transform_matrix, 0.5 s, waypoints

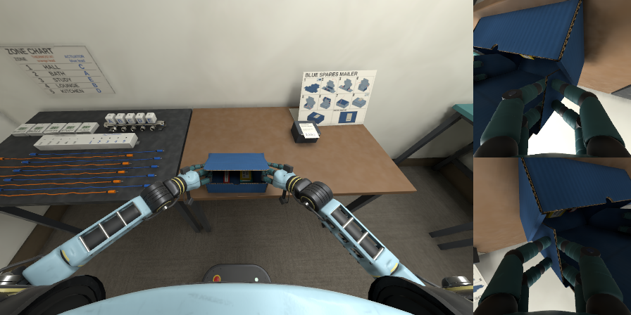R 481 -116 951, 74 49 -46, -37 87 33, 0, tips 19 -8 131, 19 8 131, -19 8 132, -19 -7 130. L 479 120 944, 73 -50 -47, 38 87 -33, 0, tips 18 6 131, 19 -10 131, -19 -9 132, -19 6 130. Base. Head 0 52. Camera 126 0 1473, 62 0 -78, 0 -100 0
right matrix: -0.562 -0.368 0.741 0.481 0.079 0.868 0.490 -0.116 -0.824 0.334 -0.458 0.951; gripper: 0.000; thumb: 0.019 -0.008 0.131; index: 0.019 0.008 0.131; middle: -0.019 0.008 0.132; ring: -0.019 -0.007 0.130
left matrix: -0.567 0.375 0.733 0.479 -0.066 0.866 -0.495 0.120 -0.821 -0.329 -0.467 0.944; gripper: 0.000; thumb: 0.018 0.006 0.131; index: 0.019 -0.010 0.131; middle: -0.019 -0.009 0.132; ring: -0.019 0.006 0.130
base: 0.000 0.000 0.000
head: 0.002 0.902

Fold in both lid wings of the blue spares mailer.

right matrix: -0.569 -0.371 0.733 0.482 0.072 0.866 0.494 -0.116 -0.819 0.334 -0.467 0.950; gripper: 0.001; thumb: 0.019 -0.002 0.129; index: 0.019 -0.007 0.123; middle: -0.019 -0.008 0.124; ring: -0.019 0.001 0.127
left matrix: -0.575 0.374 0.727 0.480 -0.067 0.864 -0.498 0.119 -0.815 -0.336 -0.472 0.944; thumb: 0.019 -0.002 0.127; index: 0.019 0.005 0.123; middle: -0.019 0.007 0.123; ring: -0.019 -0.004 0.127
